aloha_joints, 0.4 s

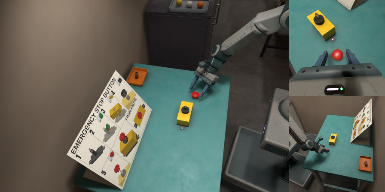R joints -10 24 -15 123 74 44 51, 533 107 49, 27 57 -77, 91 -42 1, 62. Torso joints 430. Base. Camera 349 817 893, 38 -52 -77, -87 -48 -11
[-0.174, 0.426, -0.265, 2.140, 1.283, 0.772, 0.895, 0.56, 0.430, 0.000, 0.000, 0.000]

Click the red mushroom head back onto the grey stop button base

[-0.159, 0.477, -0.243, 2.146, 1.350, 0.754, 0.817, 0.56, 0.430, 0.000, 0.000, 0.000]
